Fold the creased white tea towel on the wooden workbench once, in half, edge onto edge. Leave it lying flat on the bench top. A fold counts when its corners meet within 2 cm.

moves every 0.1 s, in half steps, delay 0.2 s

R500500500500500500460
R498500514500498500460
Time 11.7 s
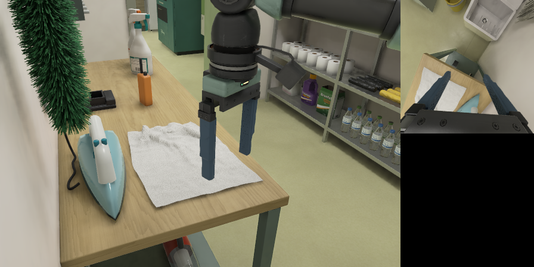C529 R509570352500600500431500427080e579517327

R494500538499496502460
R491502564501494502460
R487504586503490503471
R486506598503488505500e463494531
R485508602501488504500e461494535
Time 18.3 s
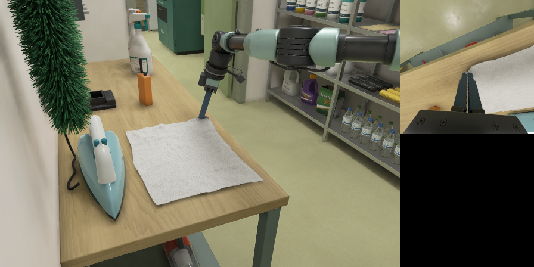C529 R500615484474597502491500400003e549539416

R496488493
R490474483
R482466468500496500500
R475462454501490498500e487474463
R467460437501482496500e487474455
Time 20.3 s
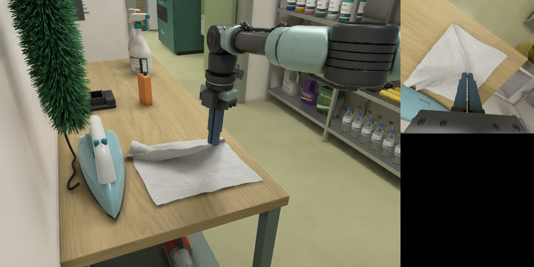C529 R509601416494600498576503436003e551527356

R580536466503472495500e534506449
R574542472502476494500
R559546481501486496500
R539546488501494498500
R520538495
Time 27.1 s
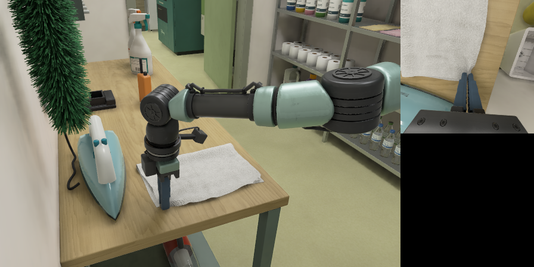C529 R479619383496600507541508409003e552543355

R497492510493500496500
R496500507492500498500
R497506505494500498500
R500506500
hold
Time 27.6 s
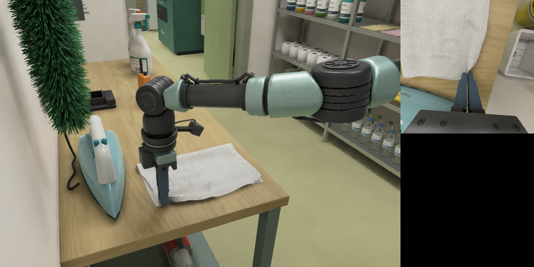C529 R478617384499600501542501409003e549542361

hold
hold
R499500502500500500515
R499498502
R500498500
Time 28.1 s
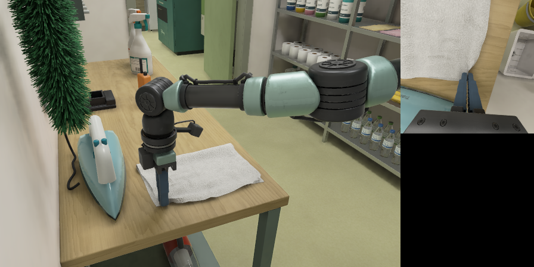C529 R478618384500600500542500409003e549542362

hold
hold
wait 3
R502478501500500500540
R504454499500500500540e501470488
R513436499500500500540e506456477
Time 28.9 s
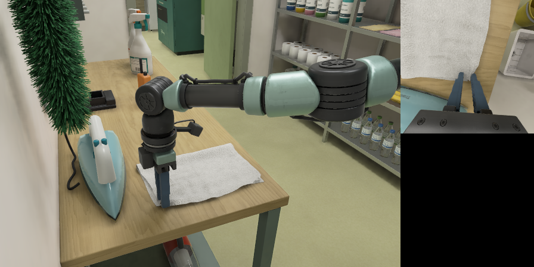C529 R478618385500600500542500409019e549542362

R522428502500500500540
R533424501
R541426501
R549432501
R549440501
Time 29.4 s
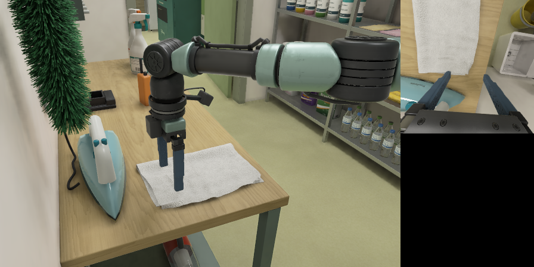C529 R484598385499600500542500409080e552531354

R543454501e525468469
R532470503e518474480
R516486500
hold
R500500500
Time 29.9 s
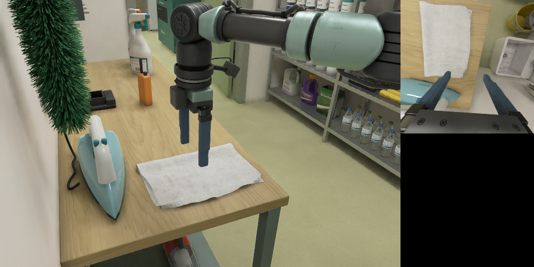C529 R495586385499600500542500409080e559522345

hold
hold
hold
hold
hold
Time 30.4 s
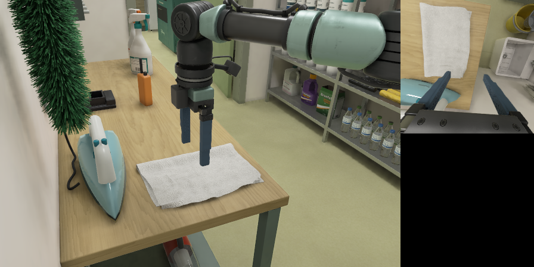C529 R495585385500600500542500409080e559522344

hold
hold
hold
hold
hold
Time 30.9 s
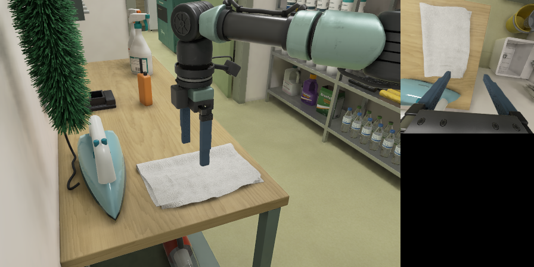C529 R495585385500600500542500409080e559522345

done
